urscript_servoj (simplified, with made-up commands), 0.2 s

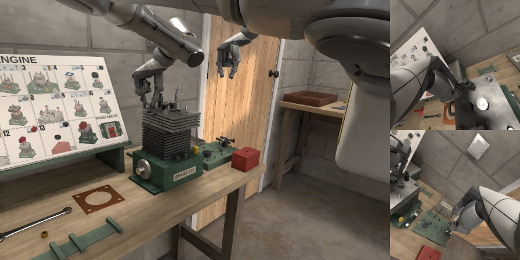R joints 110 81 -109 134 61 -58 87, 592 -247 352, 0 1 -100, 100 -1 0, 11, tips 15 31 134, 16 70 135, 7 47 80, -11 44 71. L joints 93 36 -92 103 57 -81 108, 697 15 255, 0 0 -100, -96 -27 0, 5, tips 16 -36 134, 17 -66 135, 7 -49 67, -11 -46 60. Torso joints 692. Base. Camera 42 512 422, 64 -71 -29, -73 -68 6
right: servoj([1.9164, 1.4133, -1.8985, 2.3444, 1.0701, -1.0196, 1.5152])
right: rq_move(228)
right: set_thumb([0.015, 0.031, 0.134])
right: set_index([0.016, 0.070, 0.135])
right: set_middle([0.007, 0.047, 0.080])
right: set_ring([-0.011, 0.044, 0.071])
left: servoj([1.6250, 0.6289, -1.6034, 1.7932, 1.0035, -1.4065, 1.8865])
left: rq_move(243)
left: set_thumb([0.016, -0.036, 0.134])
left: set_index([0.017, -0.066, 0.135])
left: set_middle([0.007, -0.049, 0.067])
left: set_ring([-0.011, -0.046, 0.060])
set_torso([0.692])
set_base([0.000, 0.000, 0.0000])

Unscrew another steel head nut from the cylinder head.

right: servoj([1.9166, 1.4146, -1.8989, 2.3432, 1.0715, -1.0189, 1.5126])
right: set_thumb([0.015, 0.032, 0.134])
right: set_index([0.016, 0.069, 0.135])
left: servoj([1.5867, 0.7412, -1.5989, 1.8436, 0.9491, -1.0922, 1.4747])
left: rq_move(233)
left: set_thumb([0.016, -0.033, 0.134])
left: set_index([0.017, -0.068, 0.135])
set_torso([0.691])
